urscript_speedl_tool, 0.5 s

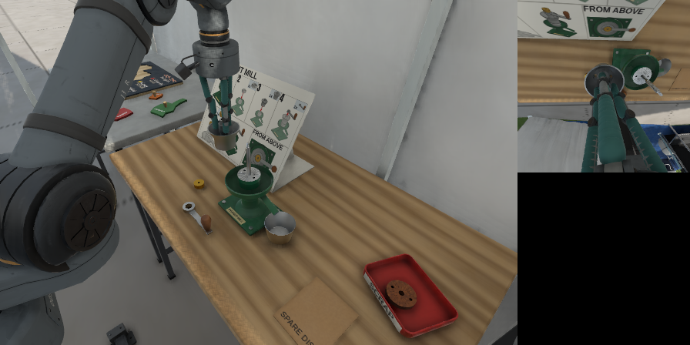R -96 363 652, 0 100 0, 100 0 -9, 25. Base. Camera 573, -1 63 78, 100 1 0

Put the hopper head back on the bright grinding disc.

speedl(in_tool([-0.131, 0.104, -0.174, 0.00, 0.00, 0.00]), a=5)
rq_move(222)
set_base([0.000, 0.000, 0.000])
